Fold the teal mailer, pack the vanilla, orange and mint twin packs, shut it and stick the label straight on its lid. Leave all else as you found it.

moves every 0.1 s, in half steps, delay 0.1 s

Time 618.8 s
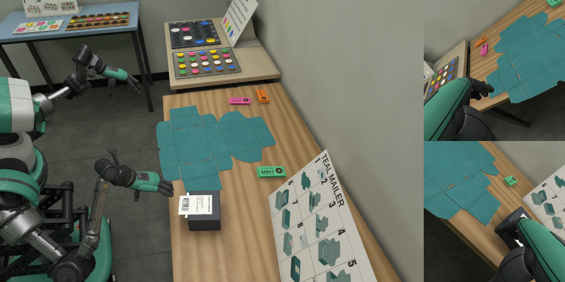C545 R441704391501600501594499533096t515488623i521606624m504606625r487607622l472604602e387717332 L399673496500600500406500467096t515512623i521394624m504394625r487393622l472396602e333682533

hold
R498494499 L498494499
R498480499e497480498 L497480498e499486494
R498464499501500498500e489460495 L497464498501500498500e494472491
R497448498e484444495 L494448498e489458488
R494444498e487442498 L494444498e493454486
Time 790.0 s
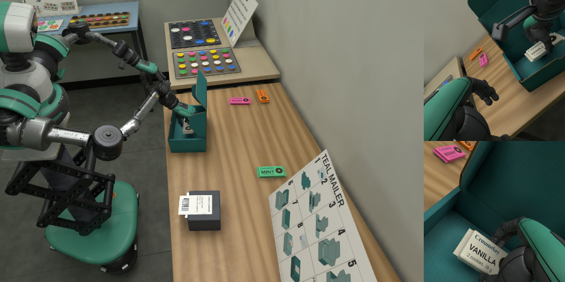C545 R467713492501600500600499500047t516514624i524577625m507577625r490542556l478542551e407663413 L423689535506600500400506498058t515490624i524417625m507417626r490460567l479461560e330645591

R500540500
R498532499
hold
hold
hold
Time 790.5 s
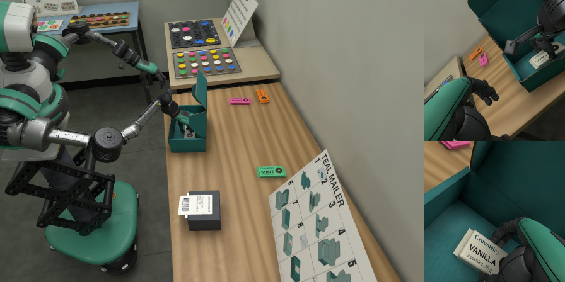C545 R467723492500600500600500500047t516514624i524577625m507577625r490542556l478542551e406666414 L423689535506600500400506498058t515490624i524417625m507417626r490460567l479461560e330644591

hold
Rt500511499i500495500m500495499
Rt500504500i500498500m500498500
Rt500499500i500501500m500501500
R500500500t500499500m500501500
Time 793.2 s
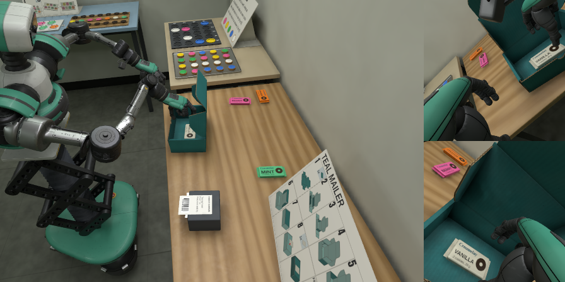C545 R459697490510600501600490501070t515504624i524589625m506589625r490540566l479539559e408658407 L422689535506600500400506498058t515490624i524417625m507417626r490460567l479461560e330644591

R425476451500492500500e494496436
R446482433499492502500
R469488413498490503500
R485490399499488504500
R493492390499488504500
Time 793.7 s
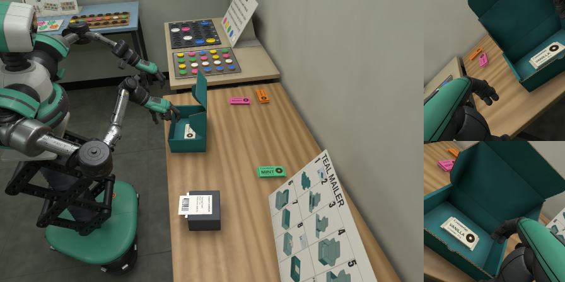C545 R445692477510599501599490508070t515504624i524589625m506589625r490540566l479539559e406657389 L422689535506600500400506498058t515490624i524417625m507417626r490460567l479461560e330644591

R496492390499488504500e447478387
R496492390498486503500e437470392
R496492390498486503500e428468398
R495492391499488504500e420466407
R497492391499488504500
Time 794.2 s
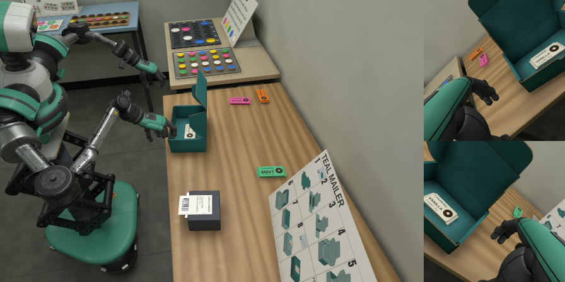C545 R443690446508600501598492520070t515504624i524589625m506589625r490540566l479539559e391652360 L422689535506600500400506498058t515490624i524417625m507417626r490460567l479461560e330644591

R497490391499488504500
R496492397501488503500
R498494434
R499498476
R500500500499500502500
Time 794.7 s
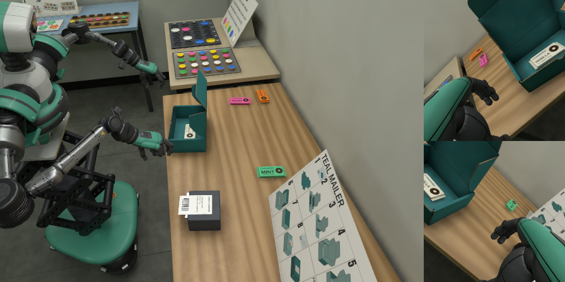C545 R442688423506600502596494529070t515504624i524589625m506589625r490540566l479539559e370643343 L422688535506600500400506498058t515490624i524417625m507417626r490460567l479461560e330644591

hold
hold
L498496499
R498488499e497498501 L498486499e498500499
R500468500e494492501 L500470500e496492495
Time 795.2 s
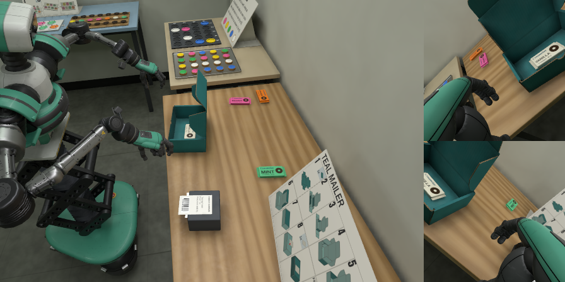C545 R442688423505600502596495529070t515504624i524589625m506589625r490540566l479539559e370643343 L422688535506600501400506498058t515490624i524417625m507417626r490460567l479461560e330644591

R500452500e492480505 L500454500e495482492
R498448499e494476506 L497446501501500498500e495476492
R498452499e496482507 L497452501e497482491
R500460500e495488508 L500462500500500500500e497488491
R502476501e495498508 L503478499499500502500e499498490
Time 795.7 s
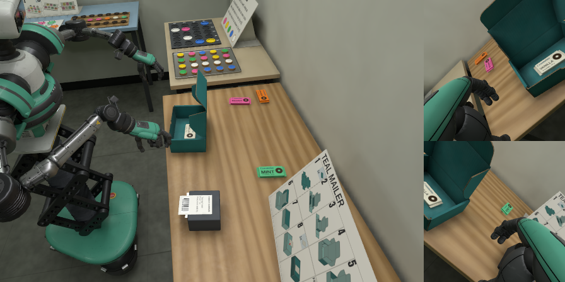C545 R442676423505600502596495529070t515504624i524589625m506589625r490540566l479539559e369639344 L422676535507600501400507498058t515490624i524417625m507417626r490460567l479461560e329641589

R502494501e497510508 Le500508493
hold
L500500500
hold
hold
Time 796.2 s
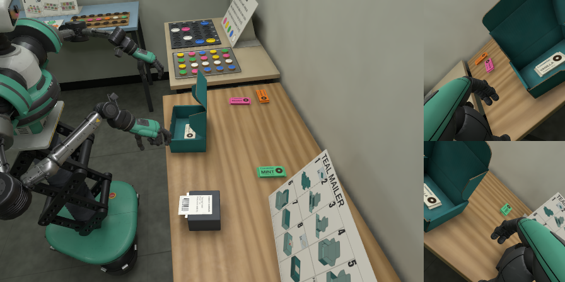C545 R442674423505600502596495529070t515504624i524589625m506589625r490540566l479539559e368640346 L423675535506600500400506498058t515490624i524417625m507417626r490460567l479461560e329641587

B500500498
B500498491
B500495479
B500491466
B499488453
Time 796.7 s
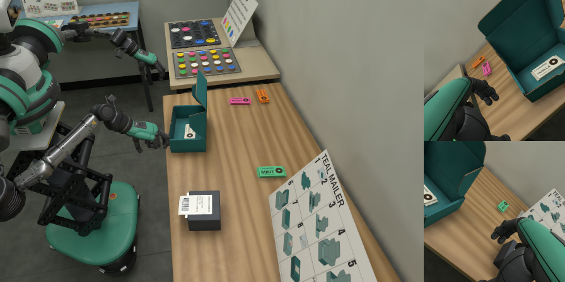C545 R441674418505600501597495525070t515504624i524589625m506589625r490540566l479539559e365640343 L426675530506600500400506502058t515490624i524417625m507417626r490460567l479461560e333641586

B499485443
B499484434
B499482427
B498481421
B498480419
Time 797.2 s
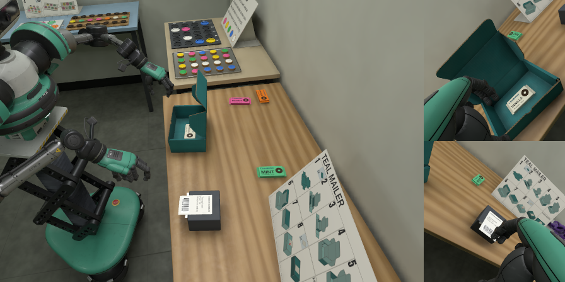C545 R428674383505600500600495502070t515504624i524589625m506589625r490540566l479539559e340640329 L438675496506600499403506525058t515490624i524417625m507417626r490460567l479461560e359641573

B498480419
B499480421
B499481425
B499483431
B499485440
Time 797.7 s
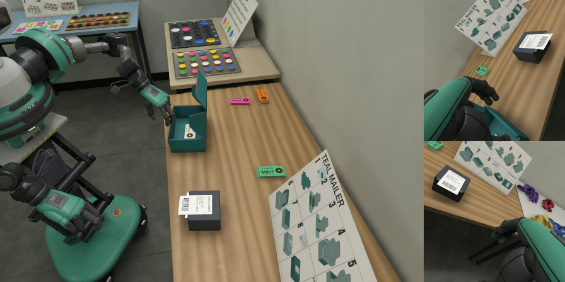C545 R402674345505600499597495475070t515504624i524589625m506589625r490540566l479539559e302640318 L443675451505600497414506550058t515490624i524417625m507417626r490460567l479461560e388641547

B499488451
B500491463
B500494475
hold
B503502497
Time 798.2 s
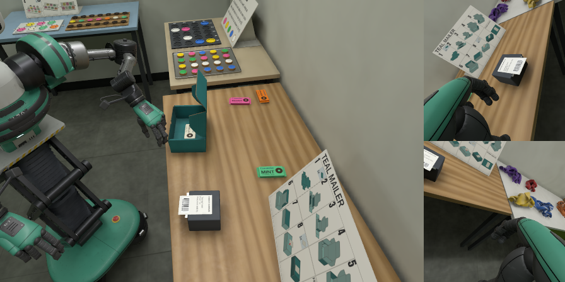C545 R385674329505600498592495461070t515504624i524589625m506589625r490540566l479539559e279640317 L440674428505600497422506562058t515490624i524417625m507417626r490460567l479461560e402641529

B509507500
B515513500
B521518501
B528524501
B533528501
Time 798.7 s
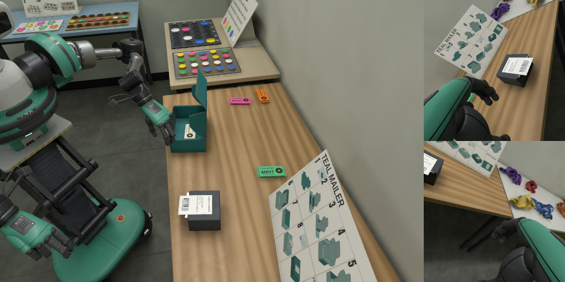C545 R393674331505600498592495461070t515504624i524589625m506589625r490540566l479539559e285640318 L449674430505600497422506562058t515490624i524417625m507417626r490460567l479461560e409641530

B537531500
B540533500
B542535500
B543536500
B543536500
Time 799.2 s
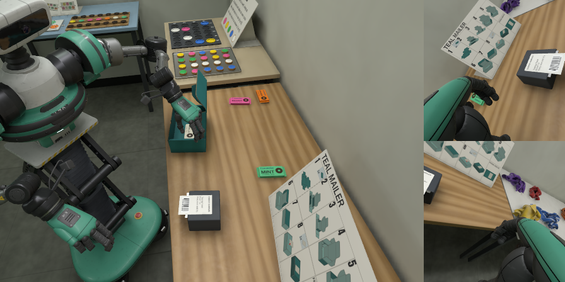C545 R417674335505600498592495461070t515504624i524589625m506589625r490540566l479539559e310640322 L472674434505600497422506562058t515490624i524417625m507417626r490460567l479461560e434641534

B541535501
B538532501
B535529500
B530525500
B524521500
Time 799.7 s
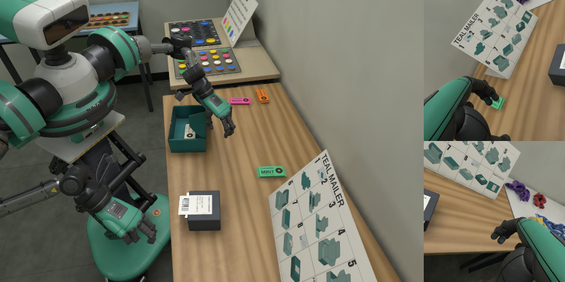C545 R446674340505600498592495461070t515504624i524589625m506589625r490540566l479539559e336640327 L501675439505600496422506562058t515490624i524417625m507417626r490460567l479461560e460641538

B518515500
B512509500
hold
hold
hold
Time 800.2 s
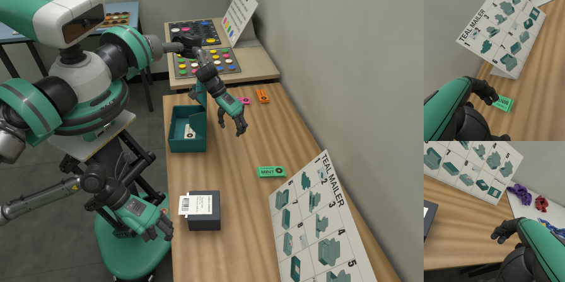C545 R455674341505600498592495461070t515504624i524589625m506589625r490540566l479539559e347640328 L510675440504600496422506562058t515490624i524417625m507417626r490460567l479461560e470641540

hold
hold
hold
hold
hold
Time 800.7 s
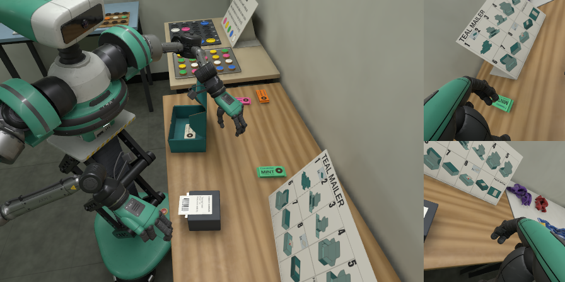C545 R454674341505600498592495461070t515504624i524589625m506589625r490540566l479539559e347640328 L509675440505600497422506562058t515490624i524417625m507417626r490460567l479461560e470641540

hold
hold
L503502507
L517510540500494500500t500505500i500494500m500495499
L532520576500486500500t500511500i500489500m500489499
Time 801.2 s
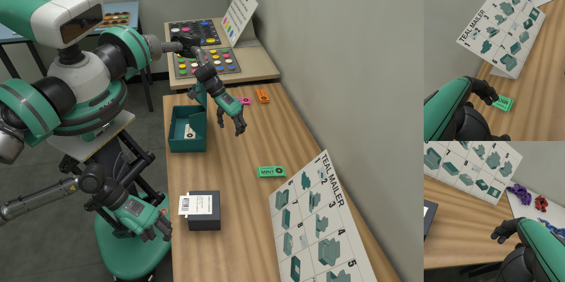C545 R454674341505600498592495461070t515504624i524589625m506589625r490540566l479539559e347640328 L509675441505600496422506562058t515490624i524417625m507416626r490460567l479461560e470641540

L541524598500482500500t500514500i499487500m500486499
L541524601501482503500i499491500m499490500
L542524600501482503500t500505500i500495500
L544526598502482501500
L542526597500482500500
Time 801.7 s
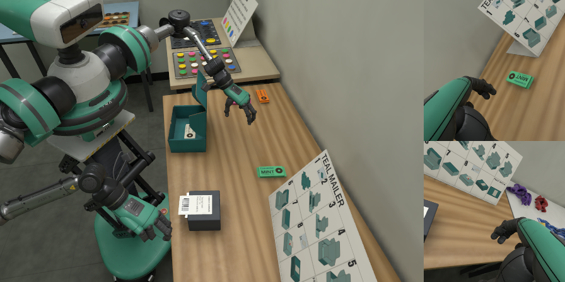C545 R454674341505600498592495461070t515504624i524589625m506589625r490540566l479539559e347640328 L520681465504600498413505549087t515505624i524402625m506402625r490460567l479461560e459622553

L541526598499482502500
L542524600502482501500
L541526598502482501500
L541526598502482501500
L541526598502482501500
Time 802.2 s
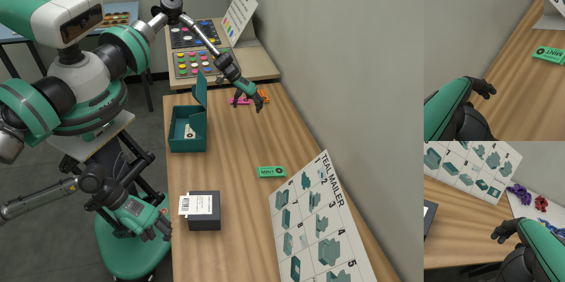C545 R454674341505600498592495461070t515504624i524589625m506589625r490540566l479539559e347640328 L531688491503600498406503534088t515505624i524401625m506402625r490460567l479461560e452608556

L542526600502482501500
L541526598499482502500
L541524598500482500500
L541526598502482501500
L542526597502482501500
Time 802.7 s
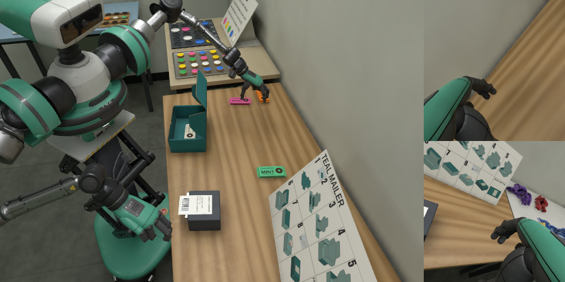C545 R454674341505600498592495461070t515504624i524589625m506589625r490540566l479539559e347640328 L541695516502600499402502519088t515505624i524401625m506402625r490460567l479461560e451606556

L542526597502482501500
L541526598502482501500
L542526600500482500500
L542524600500482500500
L541524598502482501500
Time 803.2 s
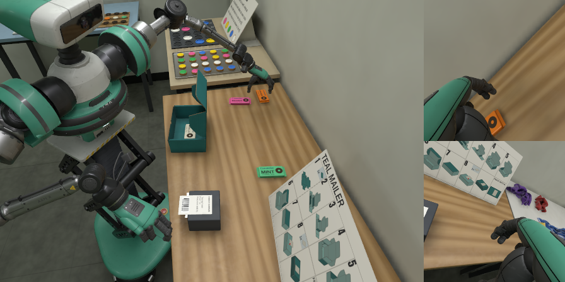C545 R454674341505600498592495461070t515504624i524589625m506589625r490540566l479539559e347640328 L552702541501600499400501503088t515505624i524401625m506402625r490460567l479461560e454612556

L541524598502482501500
L541524591502484501500
L525516560500490500500
hold
hold
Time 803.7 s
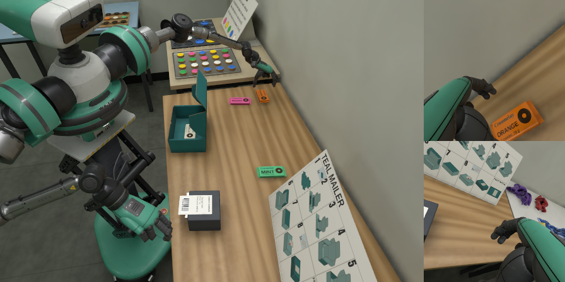C545 R454674341505600498592495461070t515504624i524589625m506589625r490540566l479539559e347640328 L561708562499600499400499491088t515505624i524401625m506402625r490460567l479461560e460627553

hold
hold
hold
L500532500t500493500i500506500m500506500
L500560500500498500500t500488500i500512500m500512500
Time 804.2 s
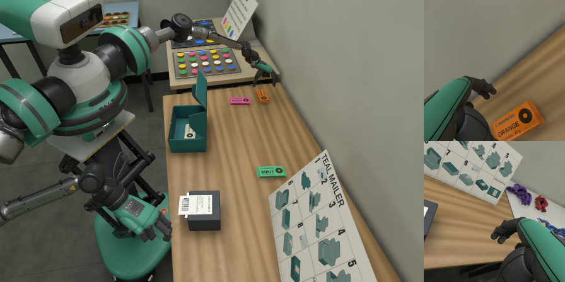C545 R454674341505600498592495461070t515504624i524589625m506589625r490540566l479539559e347640328 L561708562500600499400500490087t515504624i524402625m506402625r490460567l479461560e460627553

L498570499t500488500i500512500m500512500
L500556500t500488500i500512500m500512500
L500546500t500488500i500512500m500512500
L500540500t500499500i500501500m501500500
L500524500t500495500i500502500m500502500r500500498l500500499
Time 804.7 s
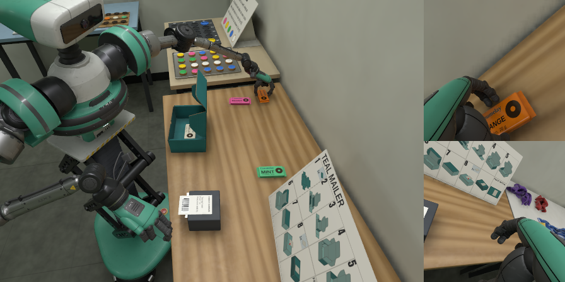C545 R454674341505600498592495461070t515504624i524589625m506589625r490540566l479539559e347640328 L561723562500600499401500490050t515486624i524421625m506421625r490460567l479461560e462637549

L500510500t500491499i499504500m500503499r500500497l500500497
L500504500502500501500t501486498i499507499m500507499
Lr500500497l501500497
Lt501488499i499508499m500508499r500500497
Lr500500497l501499498
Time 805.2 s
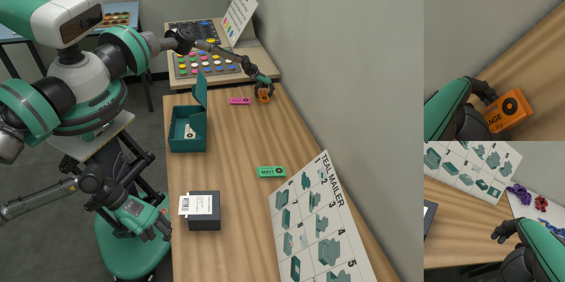C545 R454674341505600498592495461070t515504624i524589625m506589625r490540566l479539559e347640328 L561724562500600500401500489048t515484624i524421625m506421625r490460563l479460557e463639548

Lm500507499r500500497l500500498
Lr500500497l500500498
hold
Lt500488498r500499497l500499498
hold
hold
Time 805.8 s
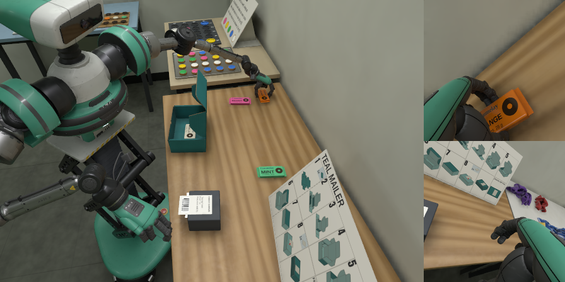C545 R454674341505600498592495461070t515504624i524589625m506589625r490540566l479539559e347640328 L561724562500600500401500490047t515484624i523421625m506421625r491460558l479460553e463639548

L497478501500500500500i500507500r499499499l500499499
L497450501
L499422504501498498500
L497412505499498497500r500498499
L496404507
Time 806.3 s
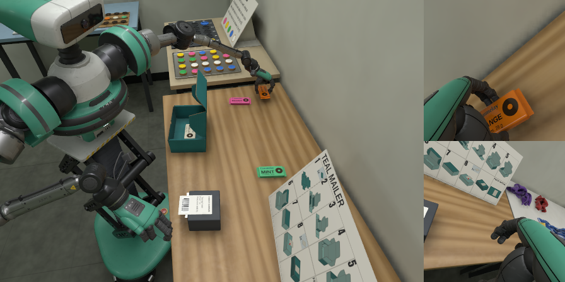C545 R454674341505600498592495461070t515504624i524589625m506589625r490540566l479539559e347640328 L561716562500600500401500489047t515484624i524422626m506421625r490458556l478458551e461632551

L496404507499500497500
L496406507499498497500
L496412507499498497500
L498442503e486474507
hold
